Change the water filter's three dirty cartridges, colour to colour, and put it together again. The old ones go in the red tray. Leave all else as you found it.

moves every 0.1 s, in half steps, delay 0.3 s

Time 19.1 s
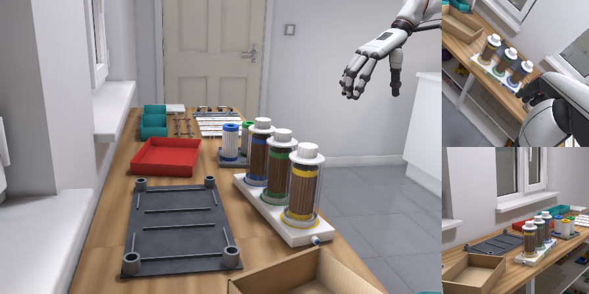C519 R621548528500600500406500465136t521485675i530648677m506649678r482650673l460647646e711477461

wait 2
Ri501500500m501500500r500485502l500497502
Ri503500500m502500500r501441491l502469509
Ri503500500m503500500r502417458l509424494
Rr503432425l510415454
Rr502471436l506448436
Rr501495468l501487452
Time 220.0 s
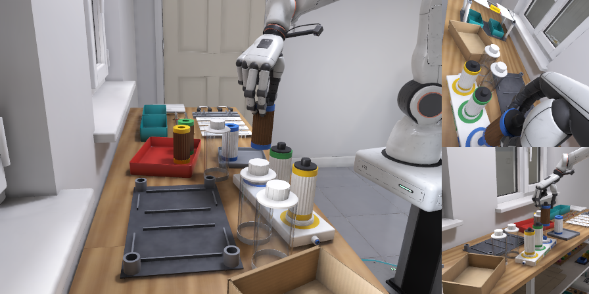C519 R532552497499600500446499416048t521530676i534601678m509600678r486559580l469559573e645462513

R421472539500518498500
R410494544500520500500
R408502544500522502500
R410502544502522502500
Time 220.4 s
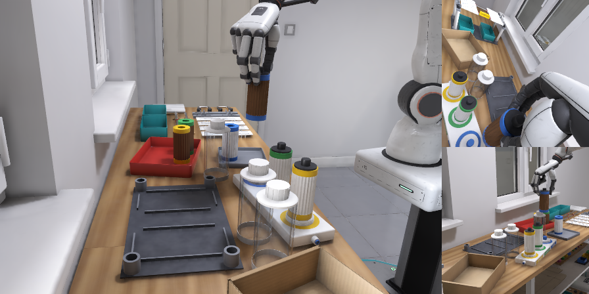C519 R525533501500600500442500419048t521531676i534601678m509600678r486560580l469560572e642462514

R410504546502522502500
R406504547500522504500
R408504546500522504500
R410502544500522504500
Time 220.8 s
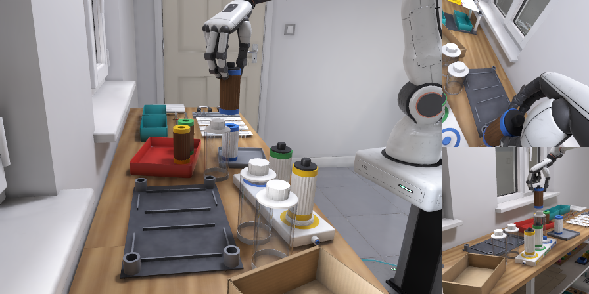C519 R506533510501600500430501429048t521531676i534601678m509600678r486560580l469560572e626465517

R410502544502522504500
R415502542502522504500
R425502539500520504500
R448500527500514504500
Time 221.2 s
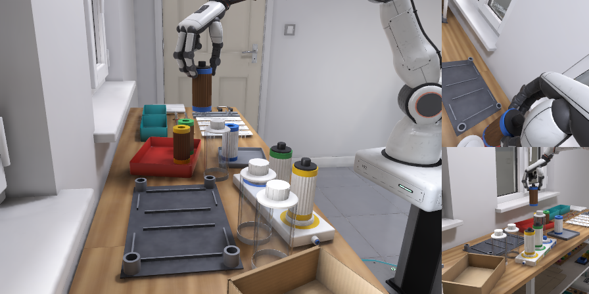C519 R485534520502600499419501441048t521531676i534601678m509600678r486560580l469560572e609473522

R477498512
R496496500
hold
hold
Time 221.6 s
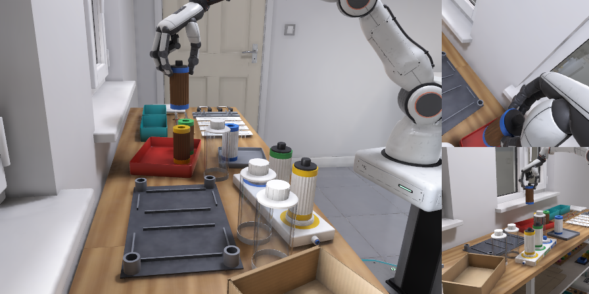C519 R469535528502600499412501453048t521531676i534601678m509600678r486560580l469560572e596483525

hold
R502530498502500502500
R504566498
R504592496500498500500
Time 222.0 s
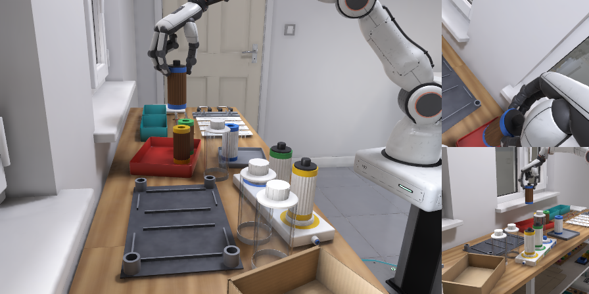C519 R468535528500600499411500454048t521531676i534601678m509600678r486560580l469560572e595483525

R504594498
R504600500
R504600500
R502600500
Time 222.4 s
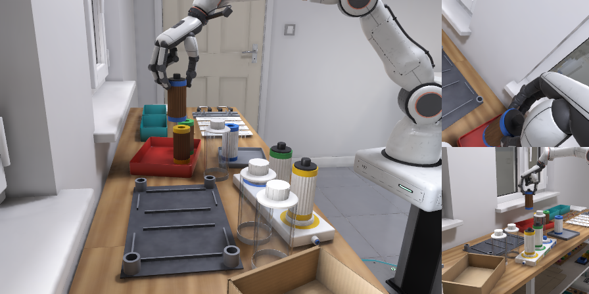C519 R468547528500600500412500453048t521531676i534601678m509600678r486560580l469560572e596482525

R502598500
R502588500
R502574500
R502554500
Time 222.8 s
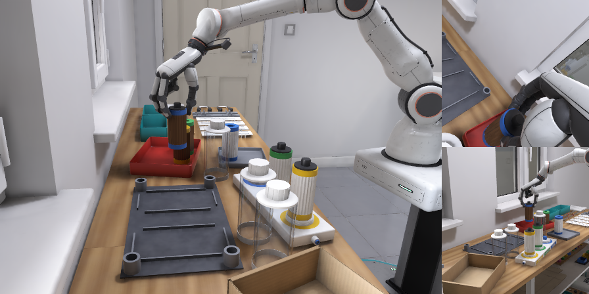C519 R468570528500600500412500453048t521531676i534601678m509600678r486560580l469560572e594484525

R504538498
R502516500
R504506500
hold
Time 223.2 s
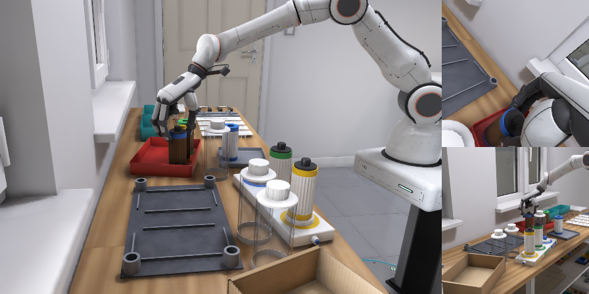C519 R469587528500600500412500453048t521531676i534601678m509600678r486560580l469560572e590487526

hold
R504504498t501516497i499491498m500493498
R502500500t501500500i500499500m500499500
R502498500t500499500i500501500m500501500
Rt500499500i500502500m500502500
Rt500499500i500502500m500502500
R504494500t500498500i500503500m500503500
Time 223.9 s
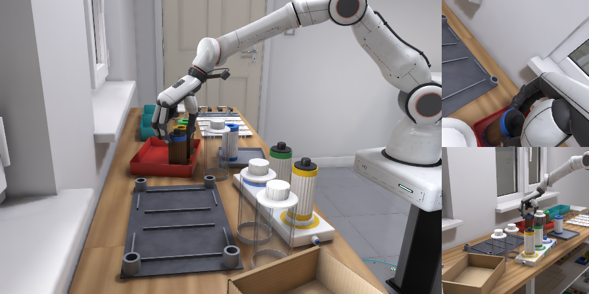C519 R468588528500600500412500453050t521529677i534601678m509600678r486560580l469560572e590488526

R502480500t500496500i500505500m500506500r500499502l501497503
R502464500t500498500i500504500m500505500r500497509l500498504
R502454500i500502500l501497508
R502456500t500501500r500499504l500499505
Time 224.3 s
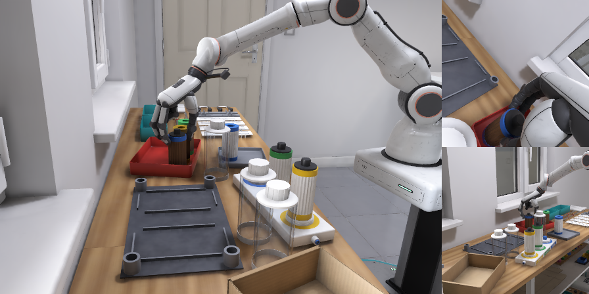C519 R468588528500600500412500453056t521527677i534605678m509604678r486560580l469560572e590488526

R504474498r500500503
Rm500499500r500500503l500500502
R502498500l501500502
Rr500500503l501500502
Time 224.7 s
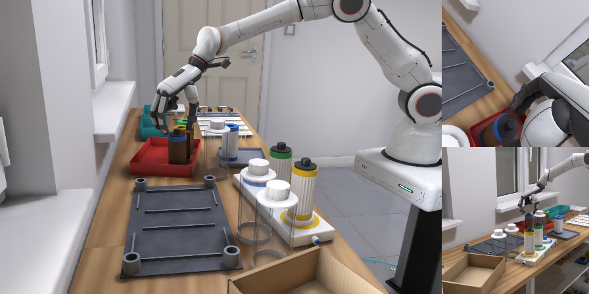C519 R468579528500600500412500453061t521525677i534608678m509608678r486557588l469556580e592486526

Rt500503500i500496500m500497500r500500503l501499503
Rt500505500i500494500m500494500
R502498500t500505500i500494500
Rt500504500i500494500m500494500
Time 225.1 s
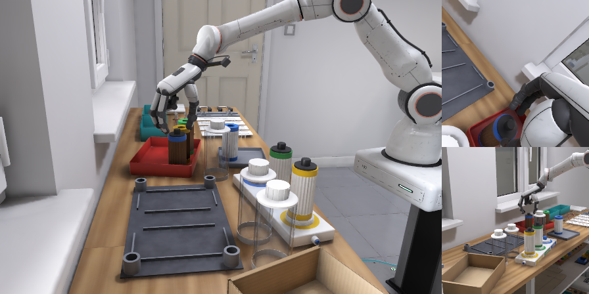C519 R468579528500600500412500453060t521526677i534608678m509607678r486557592l470556582e592485526

Rt500504500i500494500m500494500
R502498500t500504500i500494500m500494500
Rt500504500i500493500m500494500
Rt500504500i500493500m500494500
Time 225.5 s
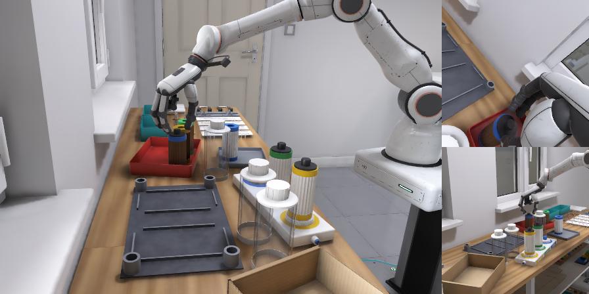C519 R468579528500600500412500453047t521531677i534599678m509599678r486557594l470555584e592485526

Rt500505500i500493500m500494500
Rt500505500i500493500m500494500
Rt500505500i500493500m500494500
R502500500t500505500i500493500m500494500
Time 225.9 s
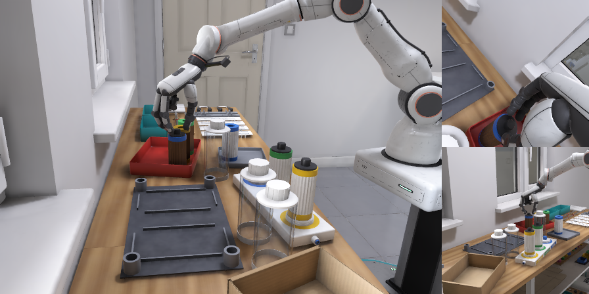C519 R468579528500600500412500453033t522536677i534591679m509591678r486557594l470555584e592485526

R502502500t500505500i500493500m500494500
R502502500t500505500i500493500m500494500
R502502500t500505500i500499499m500494499
Rt500502499i499497499m500499499
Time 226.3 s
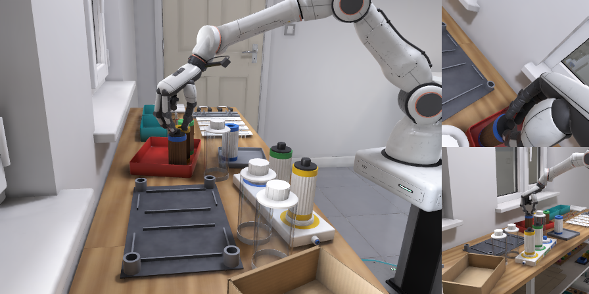C519 R468579528500600500412500453019t522543677i534582679m509584678r486557594l470555584e592486526

Rt500511497i498493498m500496498r500500498l500500499
Rt501519494i497488496m499491495r500500496l501500496
Rt502522493i497487495m499490495r500500496l501501496
Rt503524492i497487495m499489495r500500496l501501496
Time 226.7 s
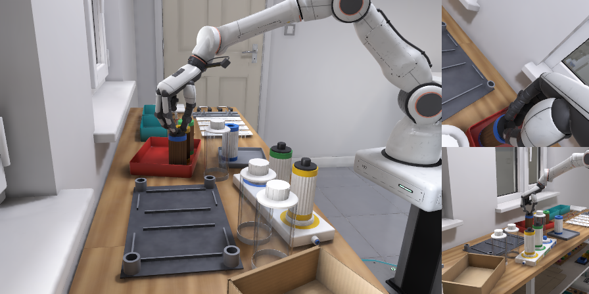C519 R468580528500600500412500453014t522545677i534579679m509580678r486557594l470555584e592486526

Rt503525492i497487495r500500496l501501496
Rr500500496
Ri497486495r499501496l500501497
Rr499501496l500501497
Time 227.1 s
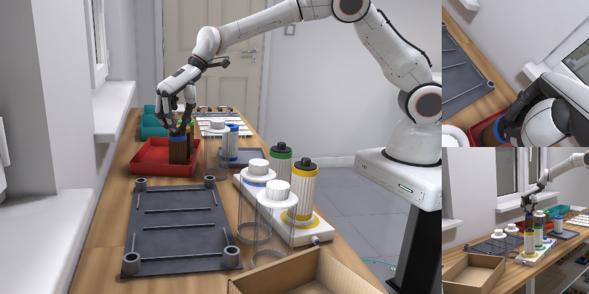C519 R468580528500600500412500453010t521547676i534578679m508578677r486557589l470556579e592486526

R502498500
Rr500501497l500501497
R502496500
R502494500i497486494r500502498l500501498
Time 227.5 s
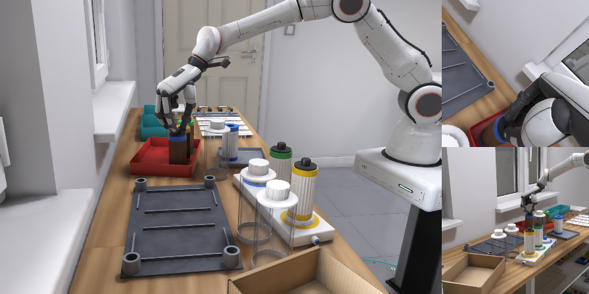C519 R468580528500600500412500453010t521547676i534578679m508578677r486558583l470558575e592486526

R502492500
R502490500
Rr499502499l500501500
R502492500
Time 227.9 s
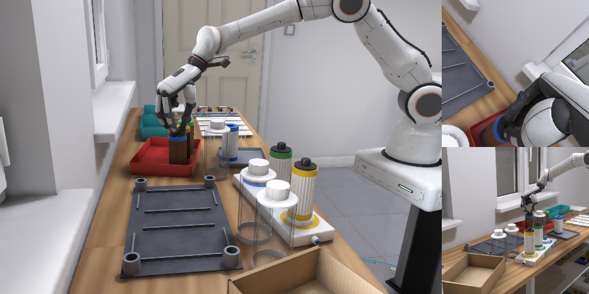C519 R468579528500600500412500453009t521547676i534577679m508578677r486559581l469559573e592486526

R504494498t503519493i496488495m500493496r499502499
R504492498t502515495i497490496m500495497r500501499
R502492500
R502492500t502514496i497489496
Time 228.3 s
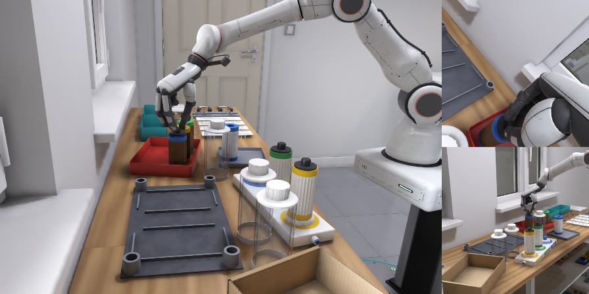C519 R468578528500600500412500453007t521549676i535577678m508577677r485561580l469560572e592485526

R502494500t502511497
R502496500t501507498i499495499m500496499l501499500
R502494500t501508498m500495499r500499501l501499501
R502494500m500496498
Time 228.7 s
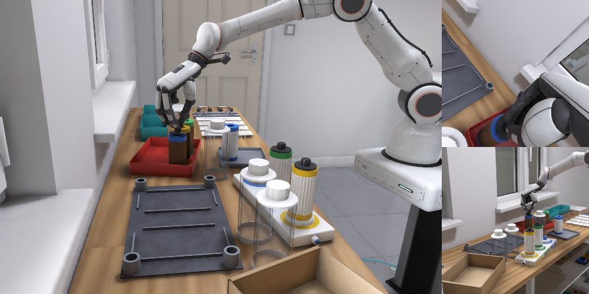C519 R468577528500600500412500453000t522556674i532572676m508576676r486561580l468560572e593485526

R502496500t501508498i499494498m500496499
Rt501509497i499493498m500496499r500501499
Rt500494503i501502501m501504503r500497513l501497512
Rt500497503m501502503
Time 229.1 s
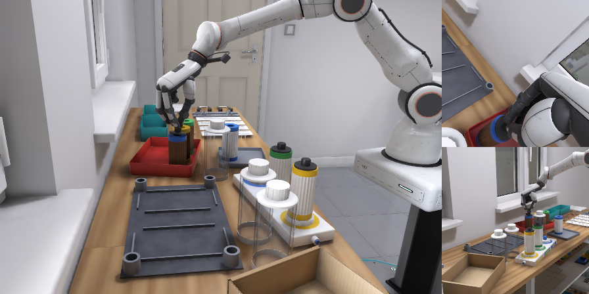C519 R468576528500600500412500453000t522558674i533571677m508572675r486560581l469559573e593485526

Rt500499502
Rt500504500
Rt500502500i500499500
R502498500t501509497i499495498m499496498r500500498l501500498
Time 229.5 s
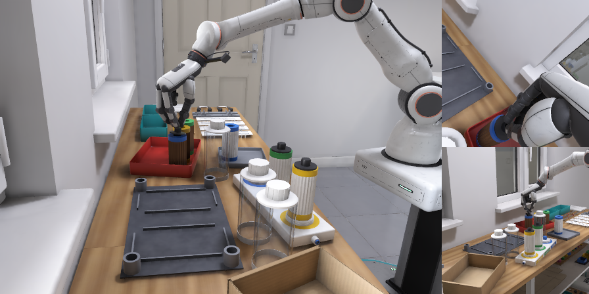C519 R468576528500600500412500453000t521554677i534573678m509573677r486557592l470556584e593485526

R504498498t501506498i499498499m500499499
R505498493t500495499i501509501m500509500r500500499l500500499
R505498492t500485501i501517501m500518501r500500502l500500501
Rt500482501i500520501m500518501
Ri499513500m500517502
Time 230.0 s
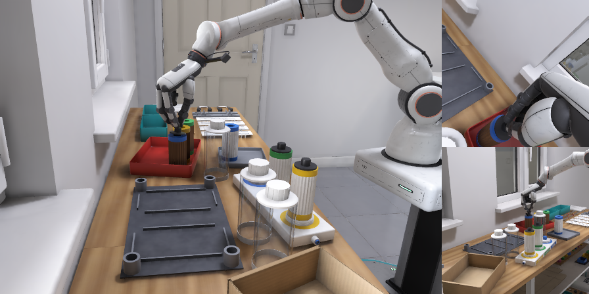C519 R468576528500600500412500453000t522558676i534573678m509572677r486557592l470556583e593485526

R502502500m500513501
R502504500m500508501
R502502500m500499500
R502504500m500496500
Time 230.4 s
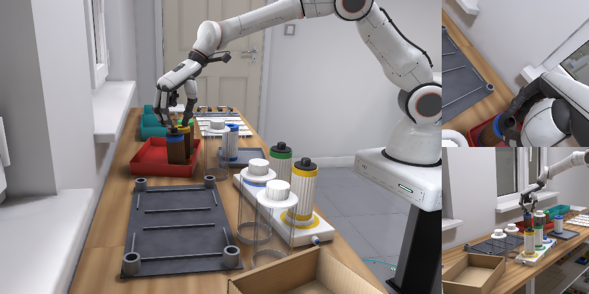C519 R469576527500600500412500453031t522541677i534593678m509593678r486557594l470556584e593484525

R502508500m500496500
R502512500
R502510500
R504506500
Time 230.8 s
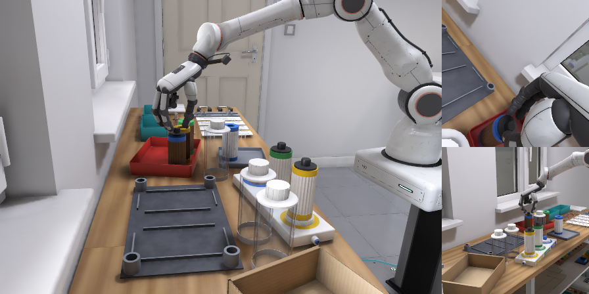C519 R469577527500600500412500453033t522540677i533593678m509594678r486557594l470556584e593485525

hold
hold
R502502500i500498500m500499500
Rt500505500i500494500m500495500
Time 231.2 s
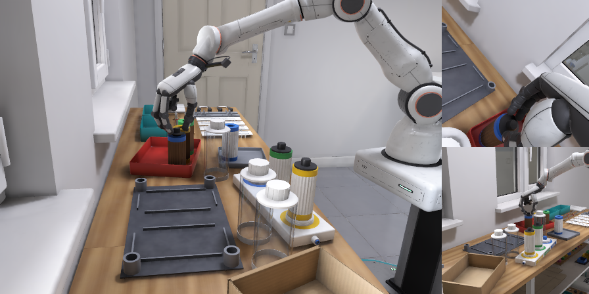C519 R469579527500600500412500453033t522539677i533593678m509593678r486557594l470556584e592485526

R502504500
Ri500493499m500495500
R502506500t499500500i500493499m500495500
Rm500495500
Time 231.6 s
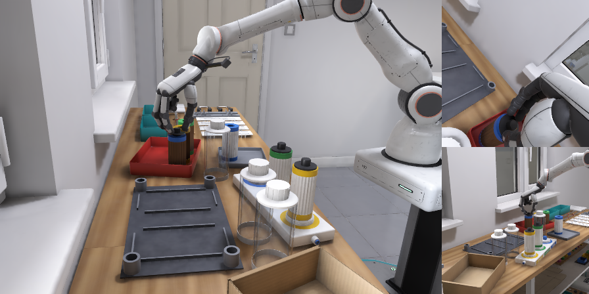C519 R469579527500600500412500453027t522542677i534590678m509590678r486557594l470556584e592485526

R504506502i500499500m500495500
R504506502m500496500
Rm500496500
Rt500506499i499496499m500499499
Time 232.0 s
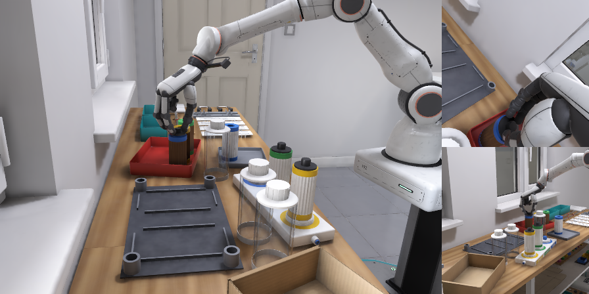C519 R468580527500600500412500453021t522542677i534586678m509583678r486557594l470556584e592485526

R504506502t501509498i499495499m500498499r500500498l500500498
Rt501510498r500500496l500500497
Rt501508498
Ri499495498l501500498
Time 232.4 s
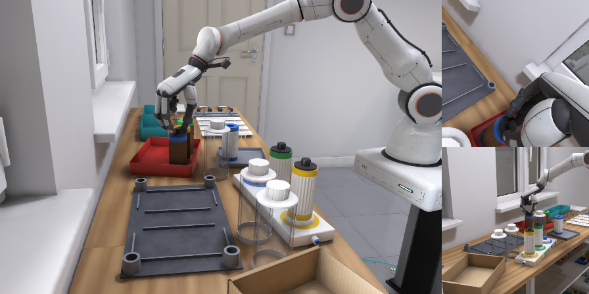C519 R468580527500600500412500453020t521542677i534586678m509581678r486557594l470556584e592485526

Rr500501499
hold
R502504500
R502502500
hold
R504500500
hold
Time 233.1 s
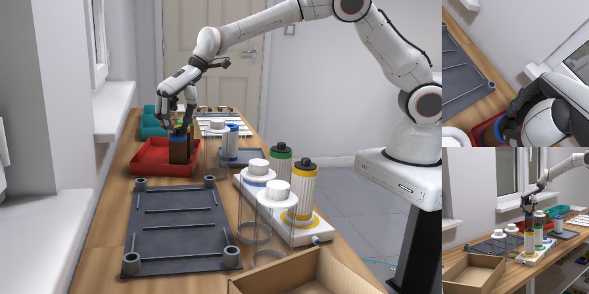C519 R469580527500600500412500453019t521543677i534587678m509581677r486558589l470556581e592485526

Rt501509498i499494499m500497499r500500498l500501499
R502498502
Rt501511497i499492498m500496498l500501498
R502498500t501512497i498491497m500495498r500500499
Rt501513497r500501498
R502496500t501514496i498490497m499495498l501500499
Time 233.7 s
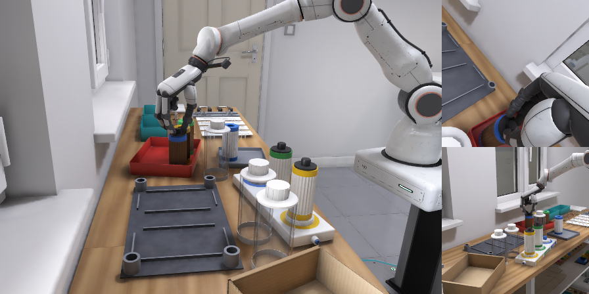C519 R469580527500600500412500453018t522544676i534587679m509580677r486558588l470557580e592485526

R502494500
R502492500t501516496i498489497m500494498r499500499l500500499
R502490500t501517495m500493497l500500499
R502492500t500516495m500490496r500501498l500500498
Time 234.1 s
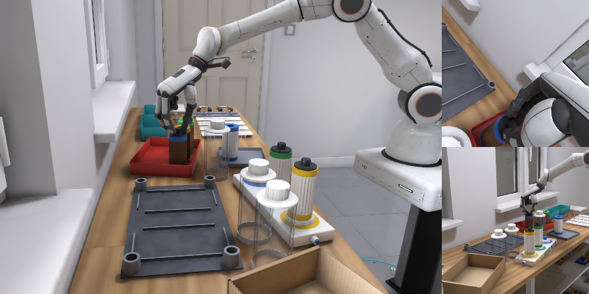C519 R469580527500600500412500453017t522545676i534586679m509580677r486559586l470557578e592485526

R502492500t500517495i499494498r500501497l500501498
R502492498t500518495m499489495r500501497l500501497
R502492498i499493498r500501497
R502492500t500520494m499488495r500501497l501501498
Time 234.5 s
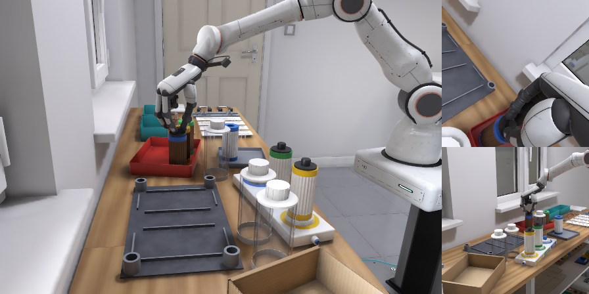C519 R469579527500600500412500453012t522547676i533581677m509581678r486559585l469557577e593485526

R504492500
R504492500
R502494500
R502494500m500488494r499501499l500500499
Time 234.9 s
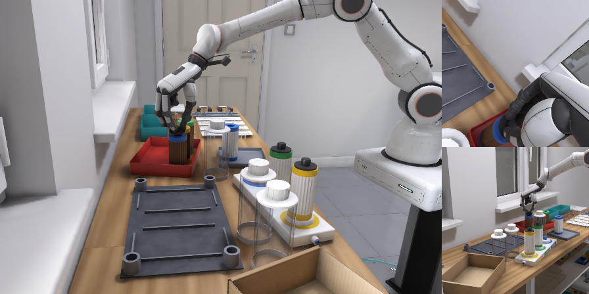C519 R468578527500600500412500453011t522548676i533580678m508580678r486560581l469559574e593485525

R502492500
hold
hold
hold
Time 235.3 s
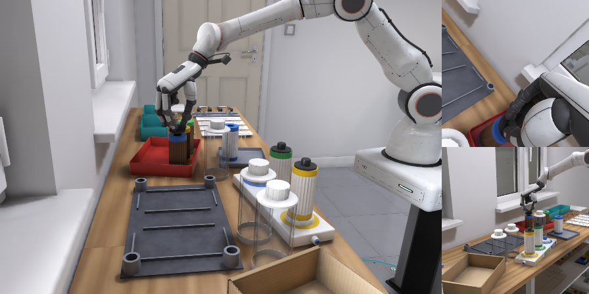C519 R469577527500600500412500453011t523548676i533580678m509580678r486560580l469559573e593485525

R504474500
R508450505498502500500
R532446521498504500500t499521493i498493497m499487493
R558462539500508498500t499519494m499488494
